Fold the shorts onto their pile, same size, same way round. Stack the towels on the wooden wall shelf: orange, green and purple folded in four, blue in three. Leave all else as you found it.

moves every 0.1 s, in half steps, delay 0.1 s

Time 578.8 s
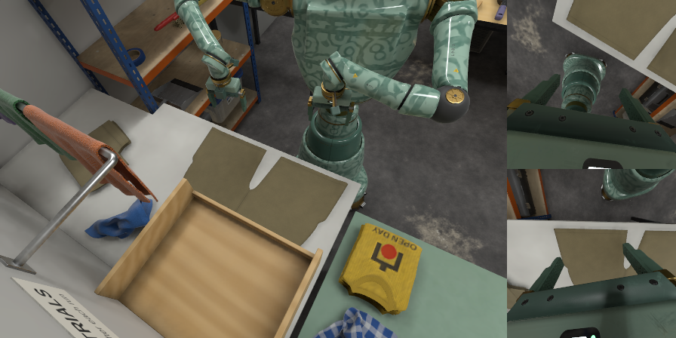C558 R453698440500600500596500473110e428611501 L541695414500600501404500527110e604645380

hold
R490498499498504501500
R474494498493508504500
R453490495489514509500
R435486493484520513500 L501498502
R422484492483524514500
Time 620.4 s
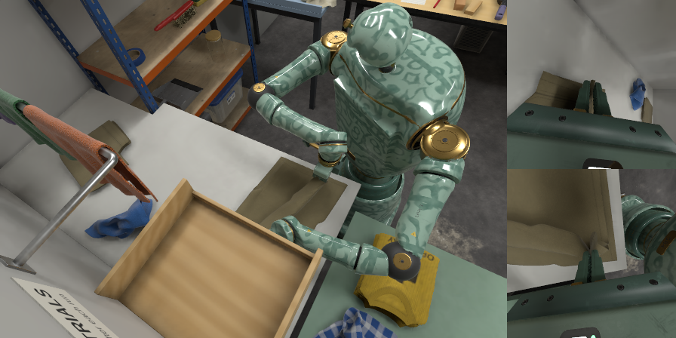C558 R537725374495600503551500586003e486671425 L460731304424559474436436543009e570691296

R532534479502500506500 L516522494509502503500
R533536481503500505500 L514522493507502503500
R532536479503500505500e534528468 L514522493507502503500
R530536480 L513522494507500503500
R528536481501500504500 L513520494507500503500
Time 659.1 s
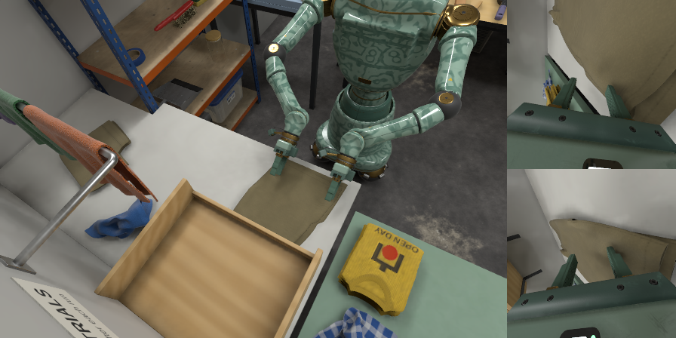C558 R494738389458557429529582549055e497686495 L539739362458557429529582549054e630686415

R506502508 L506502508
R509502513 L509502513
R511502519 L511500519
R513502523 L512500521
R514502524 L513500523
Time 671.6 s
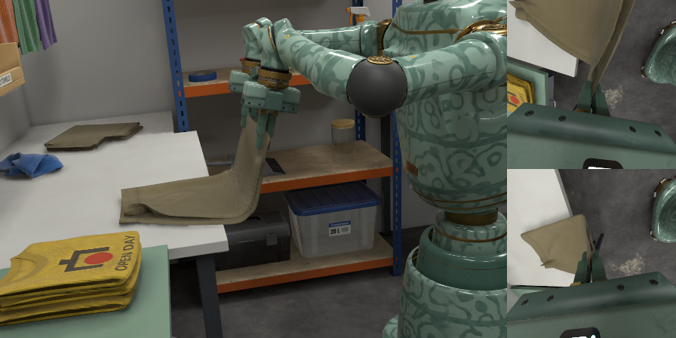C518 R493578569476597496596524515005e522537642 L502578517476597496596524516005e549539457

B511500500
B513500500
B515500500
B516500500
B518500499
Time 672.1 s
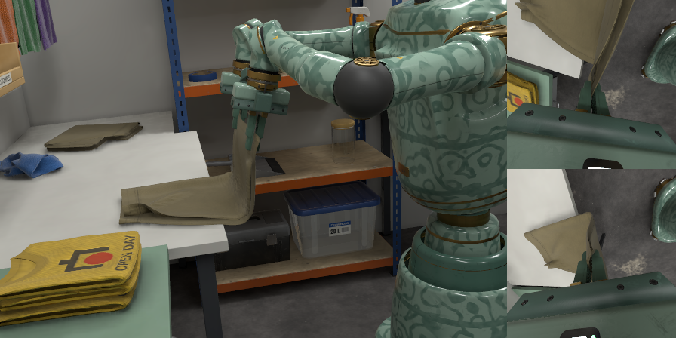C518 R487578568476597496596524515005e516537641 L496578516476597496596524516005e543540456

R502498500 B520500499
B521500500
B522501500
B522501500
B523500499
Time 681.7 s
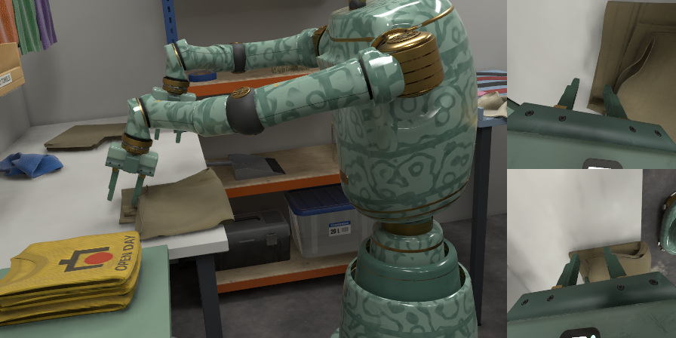C518 R440586586473596495595528515044e489544653 L417610540463593494591538515044e497555503

R529500535500500496497 L506504460
R529500535 L508500459
R527502535500500498500 L508498459
R529502533502500496500 L508498459
R529504533 L508498459
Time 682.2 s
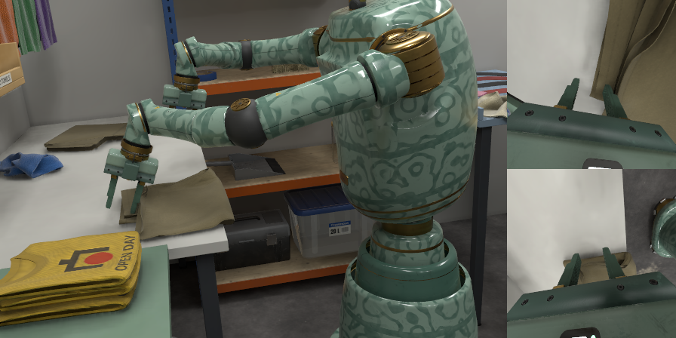C518 R447587596476597495596525515041e495543662 L418611530463593494591538515044e497558490

R529504533500500496497 L508498459500500500503
R529504533 L508494463
R529506535 L509488467
R531506533500500498500 L510478479
R531506533 L511466489500500500505
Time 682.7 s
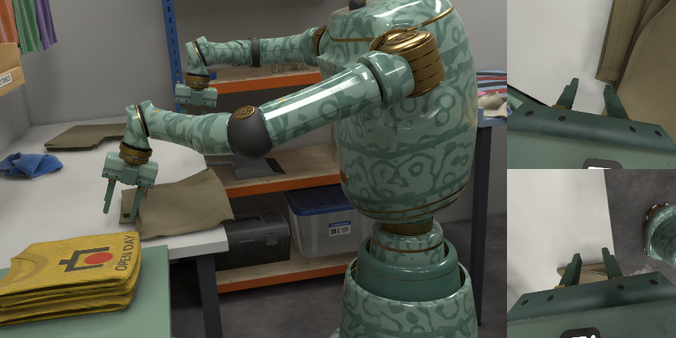C518 R455588606478597496596522516038e505543671 L420610520463593494591538515047e499559478

R529508533500500496500 L510460497
R529508533500500496497 L510458499
R529508531 L510458499
R529510531500500498500 L512460499500500500503
R529512533 L510468501
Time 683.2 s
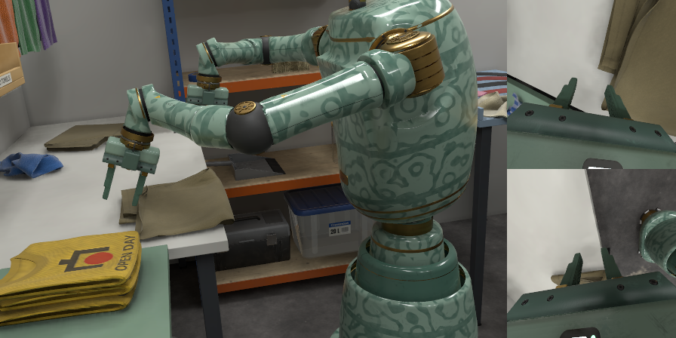C518 R461590613480598496597520516035e512543677 L423601519462593494591538515052e498556475

R527512533502500496500 L508476501
R527514531 L518484498499502506500e505492474
R527516531500500496497 L533490495499504514508
R525518529500500498497 L551490491498508524500
R523524527 L565490491497512530505
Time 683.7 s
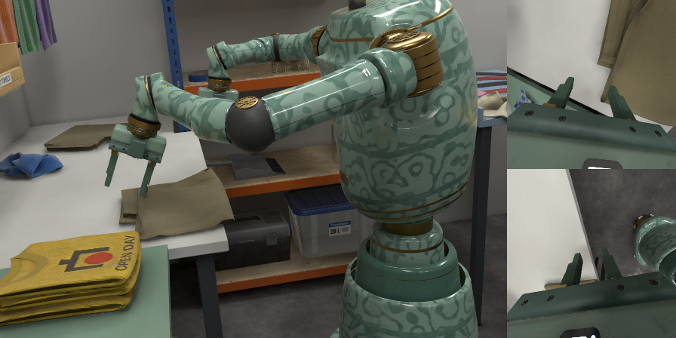C518 R468594622482598497597518516034e522542682 L427595518458591495590542514063e500554469

R520530522 L573488492497512532500
R516534520 L575488492497512532506
R512536517 L575486492496512534500
R511536513 L573488492499510532503
R509530509 L561488494499508526500
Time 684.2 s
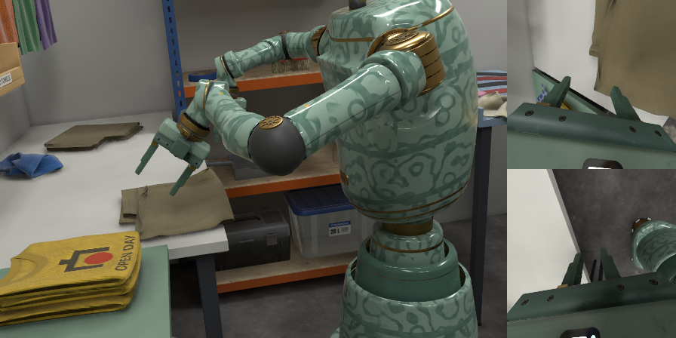C518 R473603628483598497597517516032e529541685 L446592516433575498575567503074e510560451

R505522507 L543490496498506520500
R504512504 L522496498
R502504502
L502500500500502500500
hold
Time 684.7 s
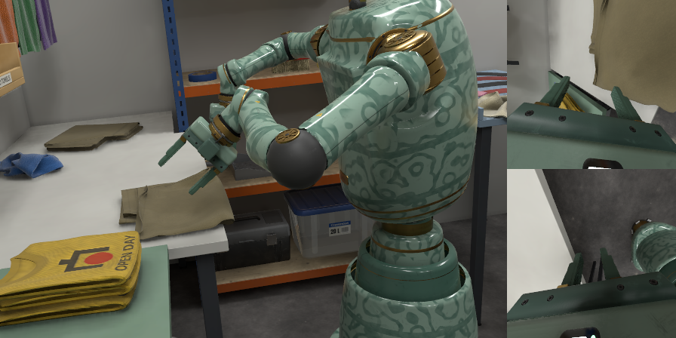C518 R474608629483598497597517516032e530542686 L455590515423564501564577500077e515563445

L502498500500500500500
L500498500
hold
hold
hold
B499498500
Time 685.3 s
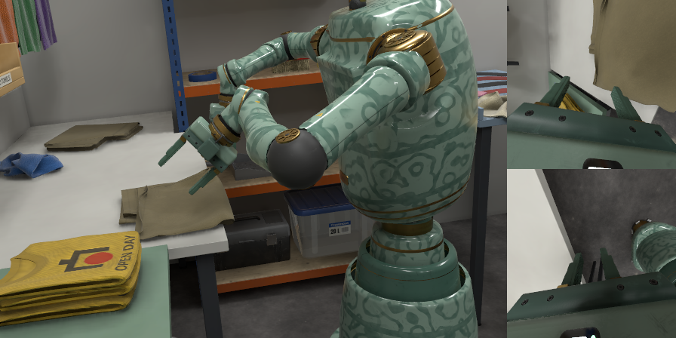C518 R474608629483598497597517516032e530542686 L455590515423564501564577499077e516563445

B494492501
B487483501
B481474502
B477468502
B474464503
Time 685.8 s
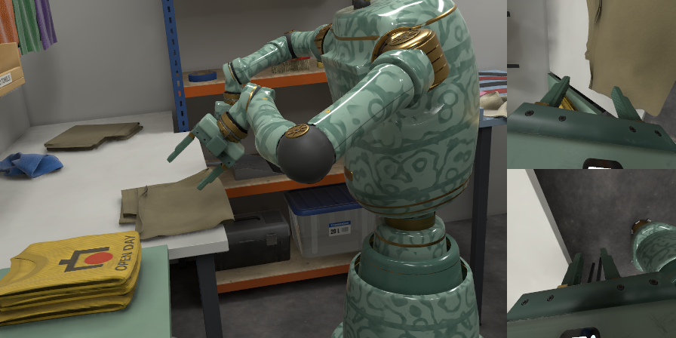C518 R478608637483598497597517516032e534542693 L460590523423564501564577500077e520563451

B474464503
B476467503
B479472502
B485479501
B492488501
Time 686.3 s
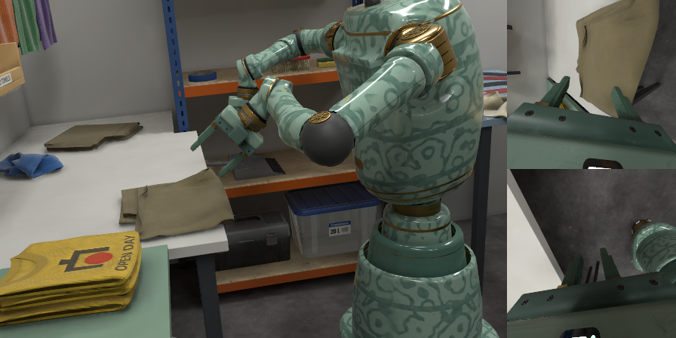C518 R487608655483598497597517517032e542542711 L470590541423564500564577500077e531563470

hold
hold
hold
L502498500
hold
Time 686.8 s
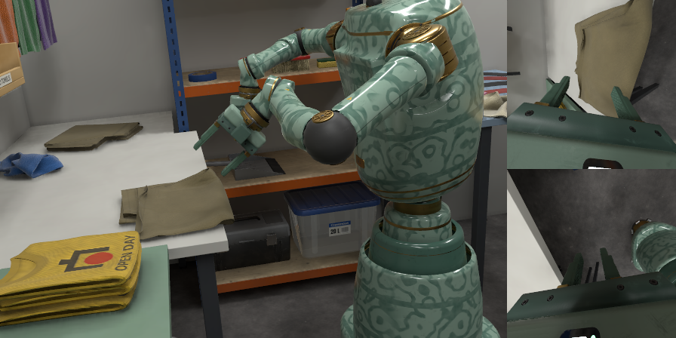C518 R488608657483598497597517517032e543542714 L471590542423564500564577500077e532563473

hold
hold
hold
R500502498
R497508494
R493516491498498498500
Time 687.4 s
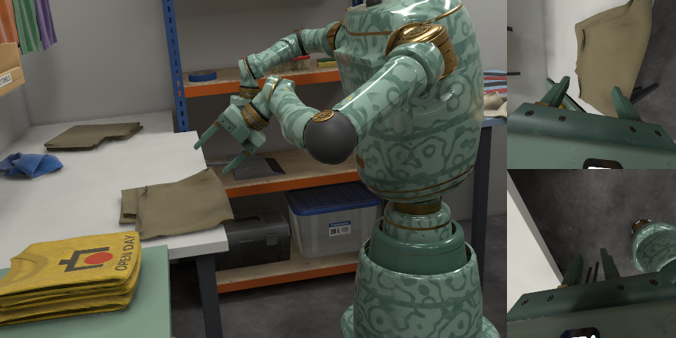C518 R488609656483598497597517517032e543542714 L471590542423564500564577500077e532563473

R491522487
R490528483496498498500e481522490
R490536477496498498500e481536488
R493548473494498495500e478540484
R493556469493500493500e480550482
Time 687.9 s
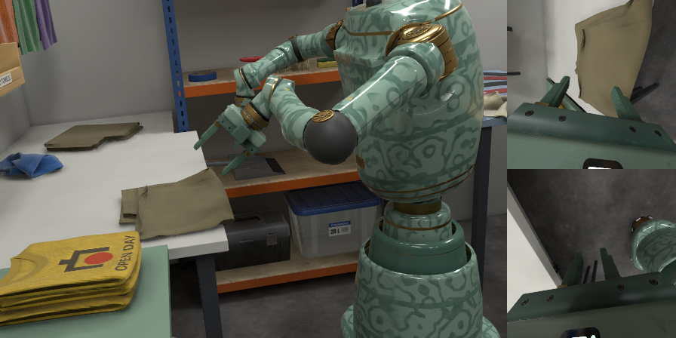C518 R485616652486599494597515518032e539547712 L471590542423564500564577500077e532563473

R496564463491500493500e482556478
R504572460491502493500e490566477
R512580459489504491500e497572474
R522590460487508489500e509580473
R532598463487512487500e523584470
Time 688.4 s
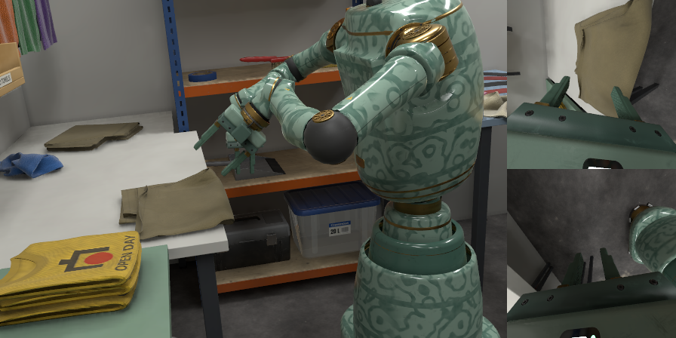C518 R486635642494599485599508515032e535563706 L471590542423564500564577500077e532563473

R546604467488516485500e538588468
R559608472488520483500e552588467
R575614480488524481500e568584467
R592616489490526479500e582578466
R612616502495530475500e596568466
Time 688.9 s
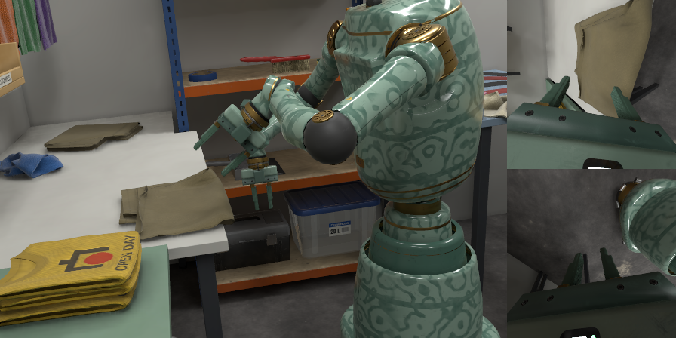C518 R501664635507596473600492497032e546585697 L471590542423564500564577500077e532563473

R632614512499532474500e606558465
R649608521503534470500e616544464
R666600529505534468500e620532464
R681588537507534469500e622516464
R693574542511534467500e620502466
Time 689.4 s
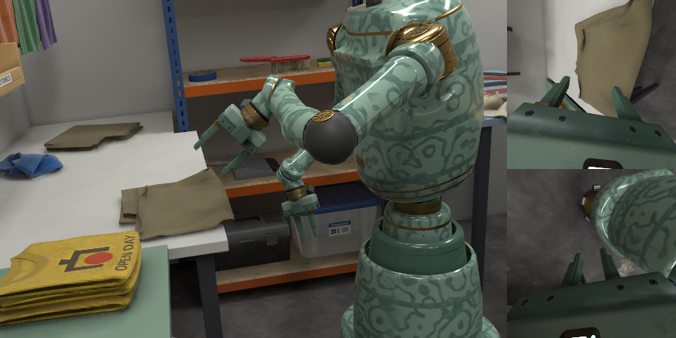C518 R540693639524592469588466468032e574599688 L471590542423564500564577500077e532563473

R702556545513532467500e616490466
R704540545515528467500e610480467
R700522545517526468500e600472468
R691506542517524470500e587468471
R677494536517522472500e577466474
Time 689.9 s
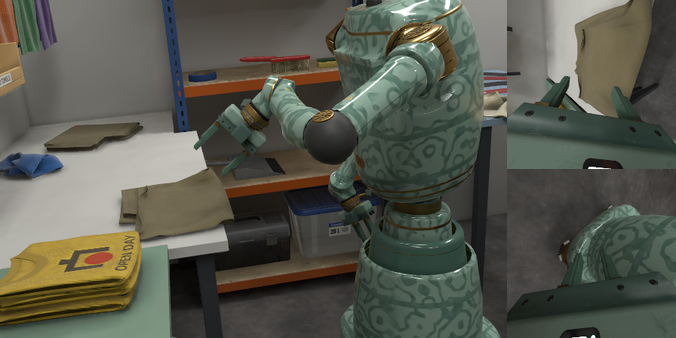C518 R597704652544585471560448439032e607594678 L471590542423564500564577500077e532563473

R660486531515518473500e565466475
R636480526512514477500e552470479
R611478520510510483500e542472482
R583482515507508487500e529478489
R553486510505504490500e519486492
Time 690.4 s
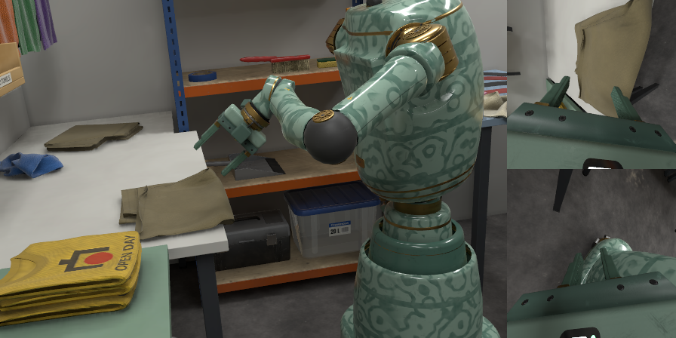C518 R629699658556579473543446428032e619587673 L471590542423564500564577500077e532563473

R526494505
R508498501502500498500
hold
hold
hold
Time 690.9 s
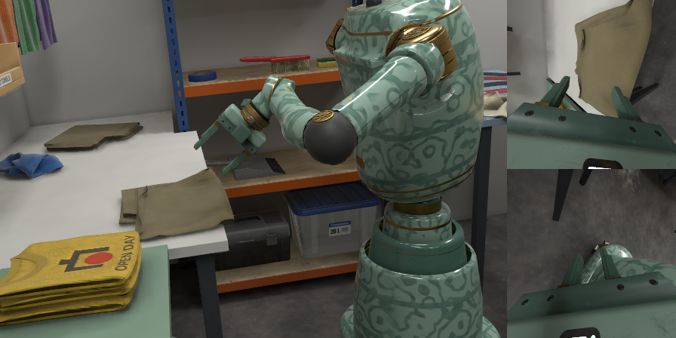C518 R634698658558577474540446426032e622586672 L471590542423564500564577500077e532563473

hold
hold
R498500502
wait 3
L488498503
L471500505500502498500
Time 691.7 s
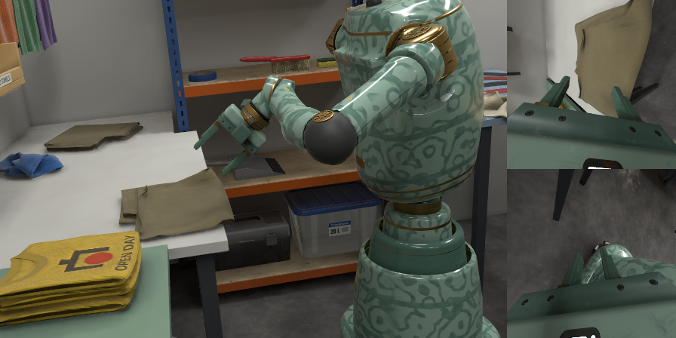C518 R634698659558577474540446426032e622586672 L471590542423564500564577500077e532563473

L455502507500504498500
L443504508500504498500
L439510508498506496500
L443520508498508496500
L463540504
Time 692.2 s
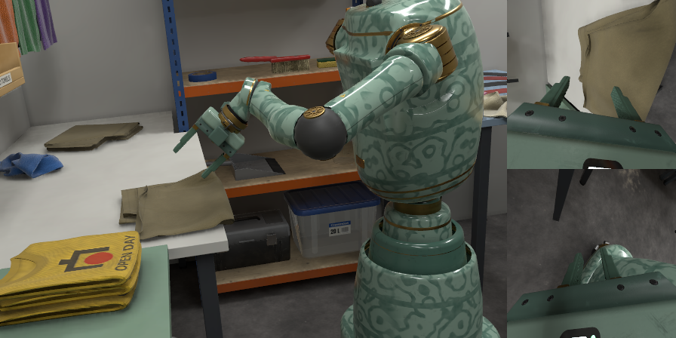C518 R634698659558577474540446426032e622586672 L457592544425566503566575497077e529562477

L484554500
L498552500
L500538500
L502520500
L502508500500500498500
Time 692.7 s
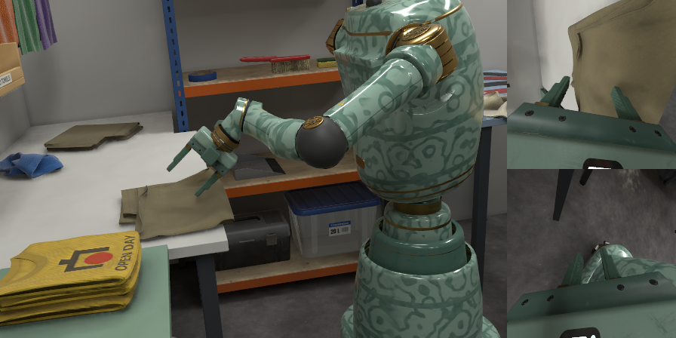C518 R634698659558577474540446426032e622586672 L454603545425567504566575496077e529567479

hold
L500498500
hold
L500500500
L500502500
L500504500
L502506500
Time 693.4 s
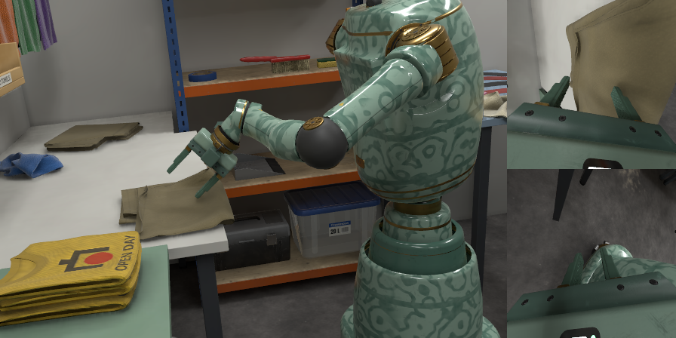C518 R634698659558577474540446426032e622586672 L454604545426567504567574496077e529567479

L502506500
L500506500
L500506500
L500506500
L500504500
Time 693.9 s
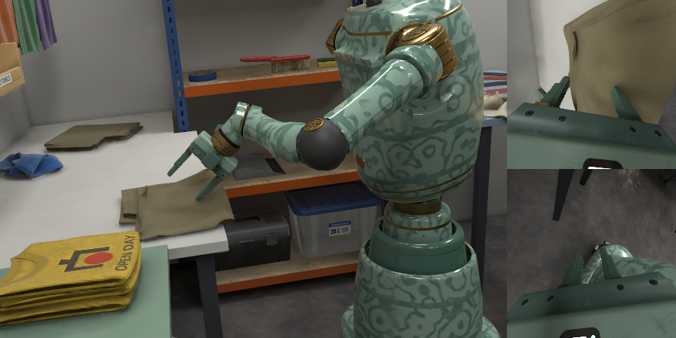C518 R634698659558577474540446426032e622586672 L454606545426567504567574496077e530568479

L500504500
L500506500
L500508500
L500508500
L500508500
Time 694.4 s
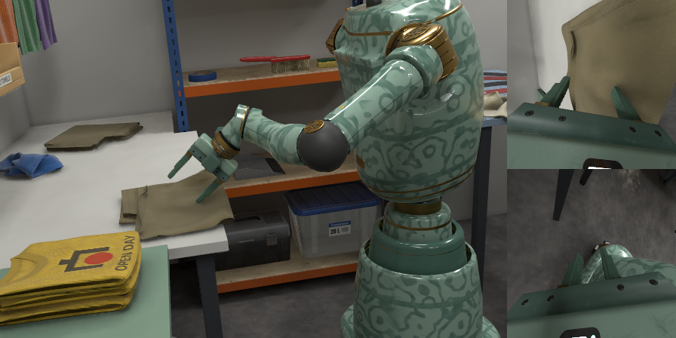C518 R634698659558577474540446426032e622586672 L454607545426567504567574496077e530568480

L500498500
hold
hold
hold
hold
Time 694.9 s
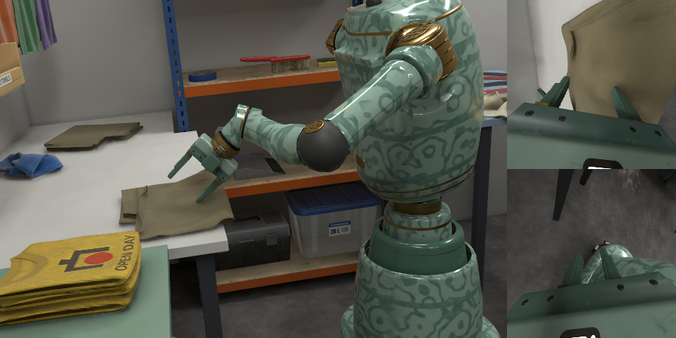C518 R634698659558577474540446426032e622586672 L454607545426567504567574496077e530568480

hold
L502502500
L506502501
L512502501
L518502502
L520502502
L520502502
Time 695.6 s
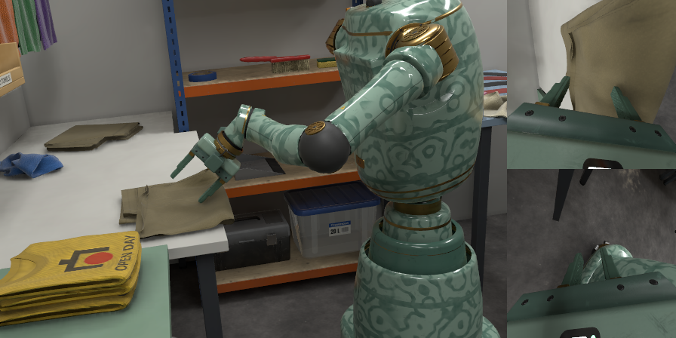C518 R634698659558577474540446426032e622586672 L456607545426567504567574496077e531569479

L516502504
L512502501
hold
L504502500
L502502500500500500500
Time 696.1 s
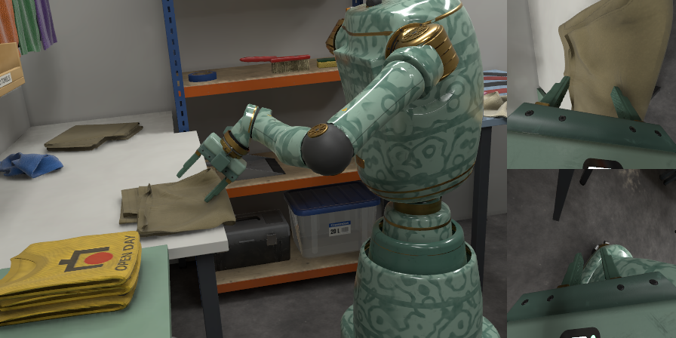C518 R634698659558577474540446426032e622586672 L459607546425567504566575496077e531570478

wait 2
L500502500
L496502500
L490502499
L486502497
L484502496
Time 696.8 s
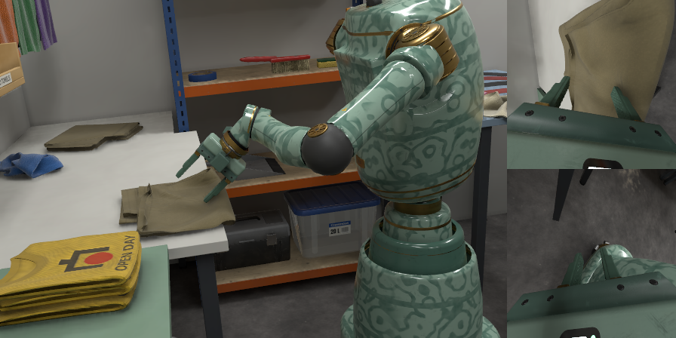C518 R634698659558577474540446426032e622586672 L458607545426567504567574496077e531570479

L482502496
L484502496
L488502497
L492502497
hold
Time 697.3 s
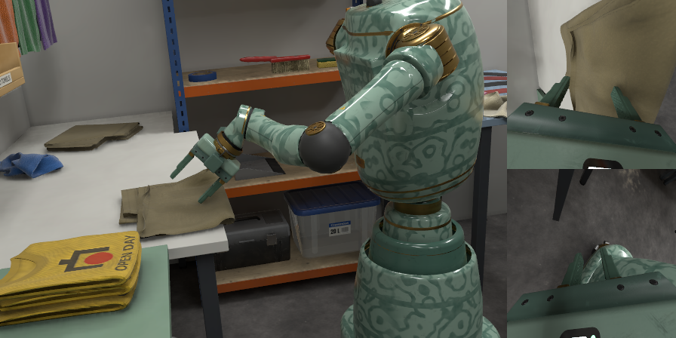C518 R634698659558577474540446426032e622586672 L455607545426567504567574496077e530569479

hold
hold
L498488500
L502472500500500502500
L508454501501502508500
L518446502503504514504
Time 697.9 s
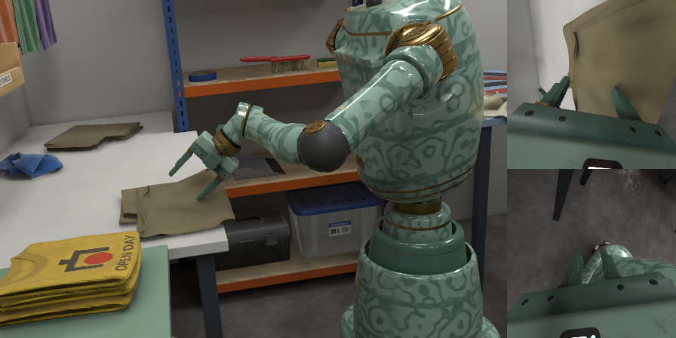C518 R634698659558577474540446426032e622586672 L455605545426567504567574496077e530568479

L532448503504506523500
L548456505503508528503
L558464504503510530500
L564470505503510530503e542514466
L566478503503510530500e544516468
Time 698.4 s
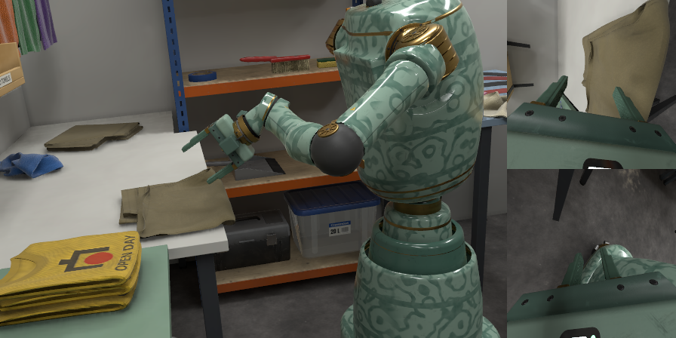C518 R634698659558577474540446426032e622586672 L464593546414551511550586495084e536569472

L564484503503510532500e549522471
L559496498505510533500e555524472
L553512495507510533500e559524472
L547532495507510531500
L539546494505510529500
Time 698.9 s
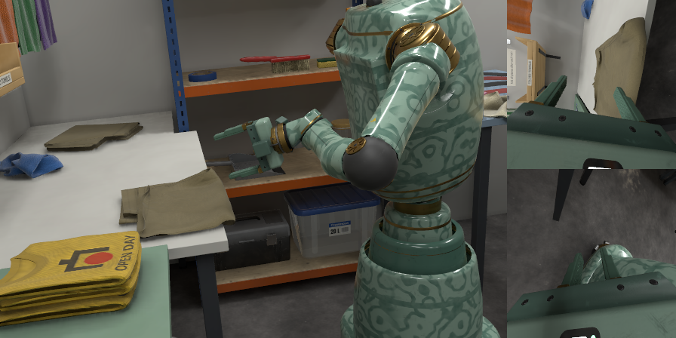C518 R634698659558577474540446426032e622586672 L481591545405521521521598496087e552576463

L524558497504510523500
L510564499502508516500
L498566500e507522513
L488564503e496520518
L467548507e482516522
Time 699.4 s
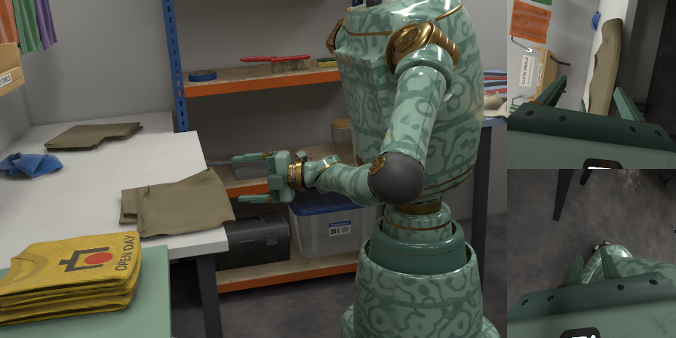C518 R634698659558577474540446426032e622586672 L485607545404507527506600498087e558582465

L451528507500500500500e473508523
L449510507e472502519
L461502506e476500514
L479500504e487500509
Le496500504
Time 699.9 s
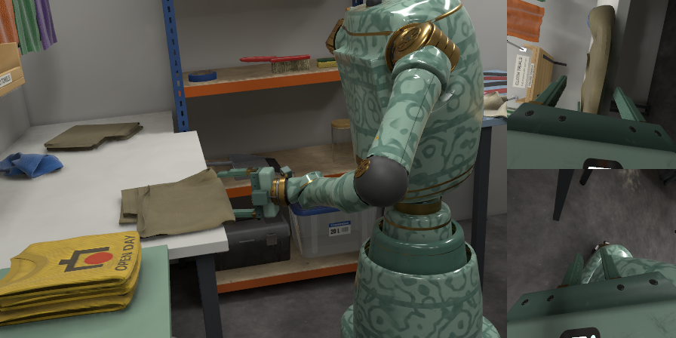C518 R634698659558577474540446426032e622586672 L475613547404506527506600498087e553583469

hold
hold
hold
hold
L500494500
L500490500
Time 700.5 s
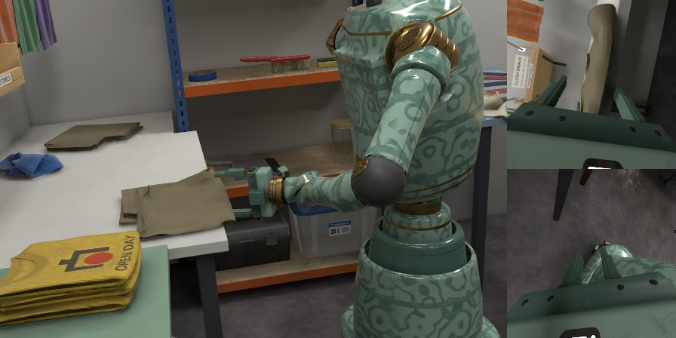C518 R634698659558577474540446426032e622586672 L474612547404507527506600498087e552583469

L502484500
L502480500
L502478500
L502478500
L502476500
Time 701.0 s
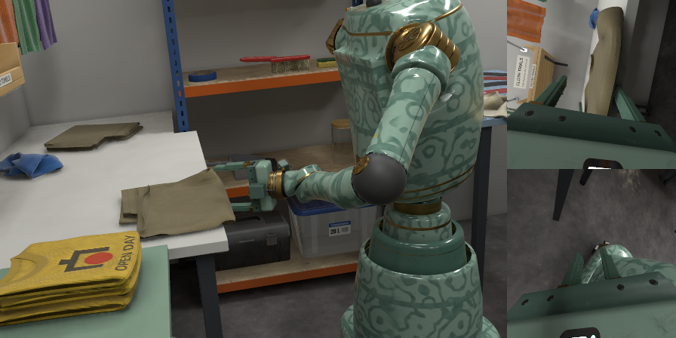C518 R634698659558577474540446426032e622586672 L474608547404507527507600498087e552582468

L500478500
L494482499
L486490497
L480494496
L480498498e486490503
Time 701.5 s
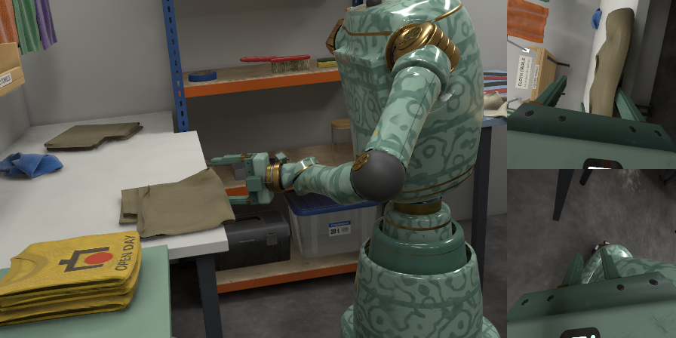C518 R634698659558577474540446426032e622586672 L473604546404507527506600498087e552580467

L484498498
L488498499500500500496
L494502499
L498504500500500500490
L500508500
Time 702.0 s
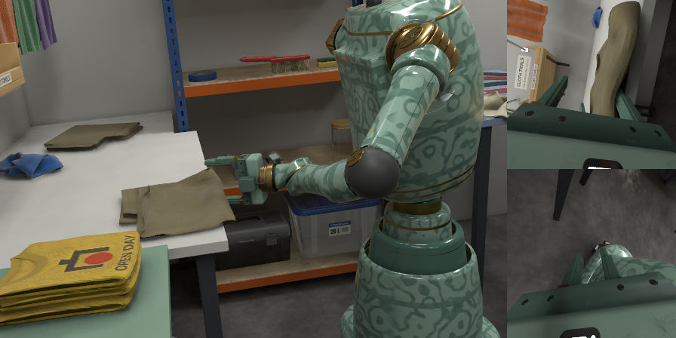C518 R634698659558577474540446426032e622586672 L469604546404507527507600498073e549579467

L502510500500500500490
L502510500
L502510500500500500490
L500510500
L500510500500500500491
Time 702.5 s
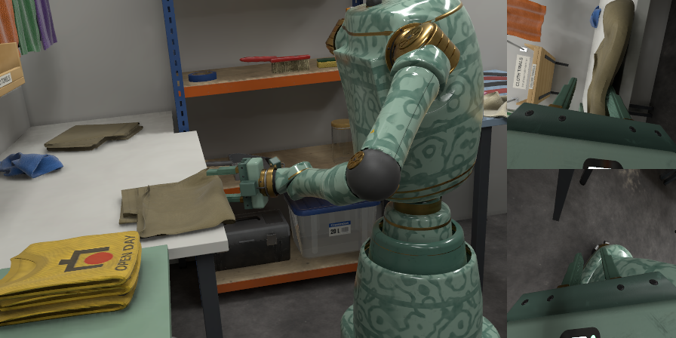C518 R634698659558577474540446426032e622586672 L470607546404507527507600498053e550580468

L502510500
L502512500500500500490
L500512500
L500510500500500500490
L502510500
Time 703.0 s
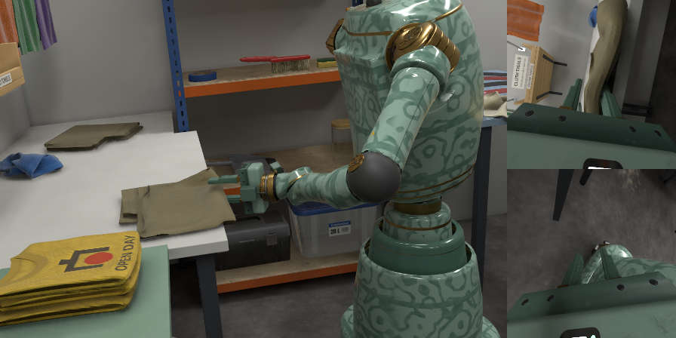C518 R634698659558577474540446426032e622586672 L470610546404507527507600498024e550581469

L502510500500500500490
L500510498
L500510498500500500493
L502508500
L502506500
